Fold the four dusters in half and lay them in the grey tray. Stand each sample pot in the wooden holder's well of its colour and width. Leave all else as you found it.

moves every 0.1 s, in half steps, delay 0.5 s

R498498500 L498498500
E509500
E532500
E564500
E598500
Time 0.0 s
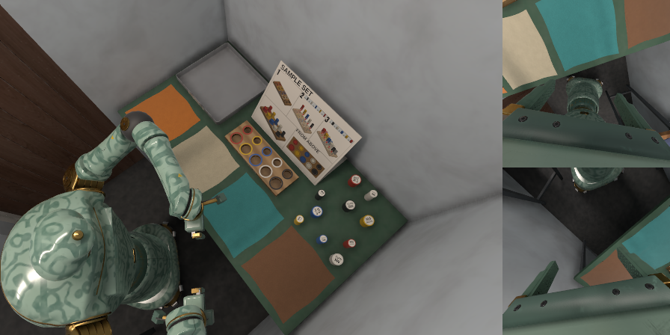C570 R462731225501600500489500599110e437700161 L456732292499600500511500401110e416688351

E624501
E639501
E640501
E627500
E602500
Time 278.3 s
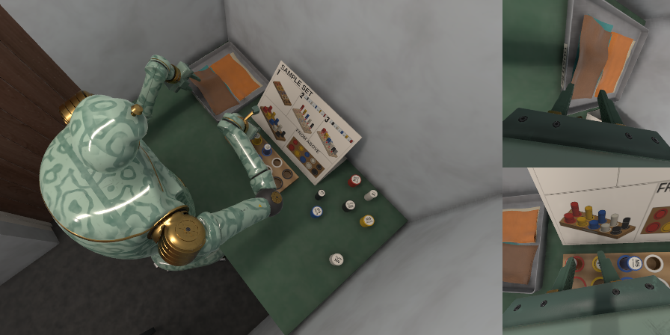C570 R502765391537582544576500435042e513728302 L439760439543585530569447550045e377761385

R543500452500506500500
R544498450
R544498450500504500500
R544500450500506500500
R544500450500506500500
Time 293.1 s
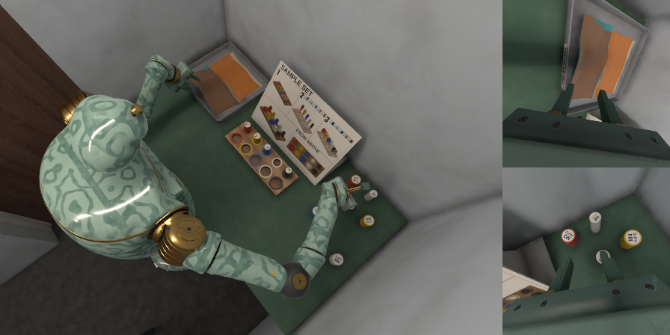C570 R593765323551582523541500409050e526711250 L439760439543585530569447550045e377761385

R550512504
R532516501
R515516501500502500500
R504518500
R500516500
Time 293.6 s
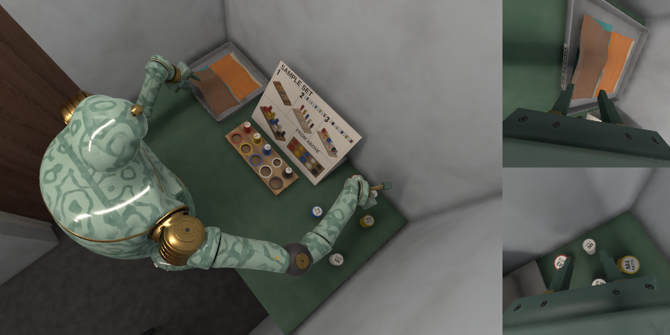C570 R611766324553582521537500407050e528712265 L439760439543585530569447550045e377761385

R498512499
hold
hold
hold
R500504500
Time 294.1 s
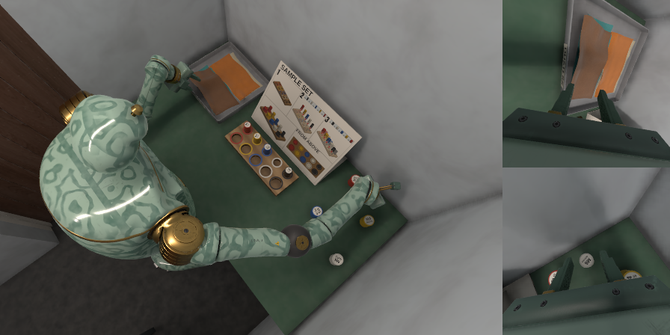C570 R617771324553582520535500406050e528713273 L439760439543585530569447550045e377761385

R499512502501500498496
R499520502
R499522502
R501524503
R501524503500500500495
R499520502
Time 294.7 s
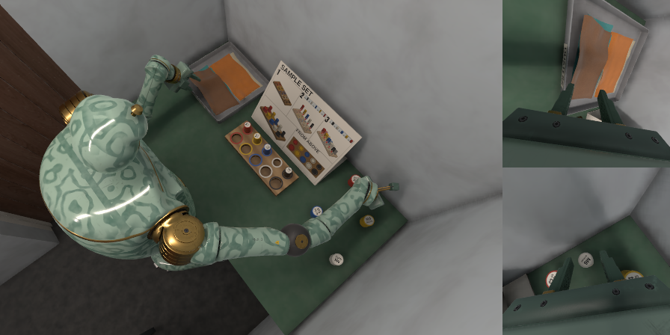C570 R617772324553582520535500406050e528714274 L439760439543585530569447550045e377761385

R499516502
hold
hold
hold
R498500499501500498496
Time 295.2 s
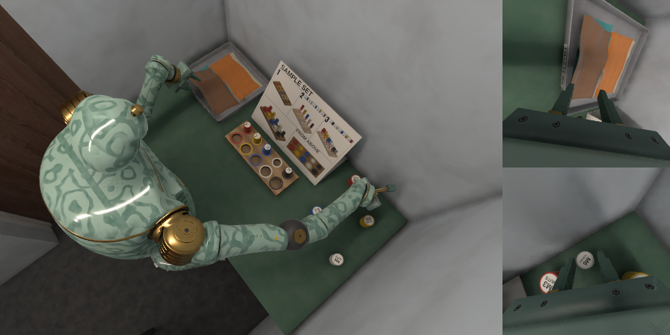C570 R617779325554582520535500406041e527716278 L439760439543585530569447550045e377761385

hold
R500500500500500500496
hold
R500498500500500500496
hold
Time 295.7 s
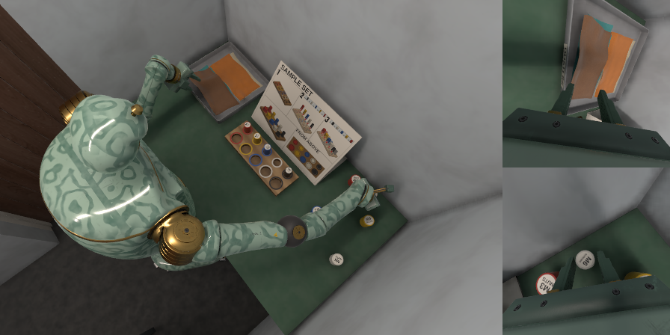C570 R617780325554582520535500406040e526716279 L439760439543585530569447550045e377761385

R499498497500500500496
R498498499
R498498499500500500496
hold
hold
